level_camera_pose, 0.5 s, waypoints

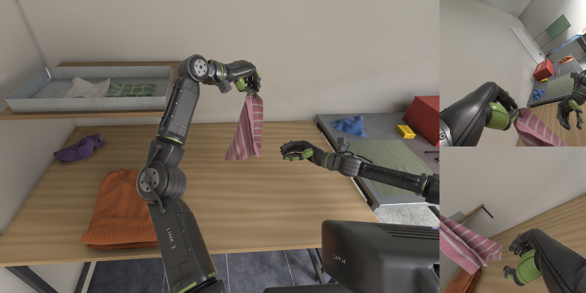R 258 593 666, -96 27 1, 1 1 100, 33, tips 15 23 124, 21 71 125, 4 70 125, -12 71 122, -28 73 110. L 110 342 678, 48 83 30, -70 56 -44, 0, tips 17 -46 121, 19 -59 126, 4 -54 124, -13 -50 122, -28 -53 109. Base. Camera 777, 1 65 76, 100 -1 0
R565648417404527501501501600033t500500500i500500500m500500500r500500500l500500500 L528586419548583530430556456000t500500500i500500500m500500500r500500500l500500500 B500500500

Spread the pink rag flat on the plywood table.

L527586419t502480490i501519493m501506497
